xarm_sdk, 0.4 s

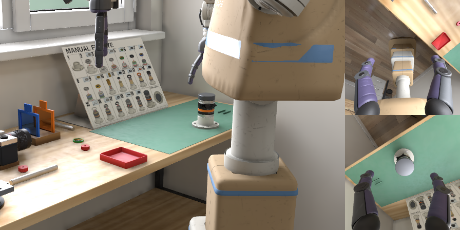R 22 -674 168, 0 0 -100, 94 34 0, 126, tips 0 -74 146, 0 74 147. L 347 -13 351, 0 0 -100, 0 -100 0, 126, tips 0 75 146, 0 -74 147. Base. Camera 260 1179 546, -6 -96 -26, -100 5 3
right.set_servo_cartesian([21.9, -674.0, 167.7, 179.9, -0.2, 109.9])
right.set_gripper_position(850)
right.move_thumb(0.0, -74.3, 146.1)
right.move_index(0.0, 73.6, 146.7)
left.set_servo_cartesian([346.7, -13.1, 351.2, -179.9, 0.1, 0.0])
left.set_gripper_position(850)
left.move_thumb(0.0, 74.6, 146.0)
left.move_index(0.0, -74.0, 146.6)
base.move(0.0, 0.0, 0.0)

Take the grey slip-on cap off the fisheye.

right.set_servo_cartesian([26.6, -673.4, 149.8, 179.9, -0.2, 109.9])
right.set_gripper_position(681)
right.move_thumb(0.0, -58.7, 145.5)
right.move_index(0.0, 56.4, 146.2)
left.set_servo_cartesian([346.7, -13.3, 351.3, -180.0, 0.1, 0.0])
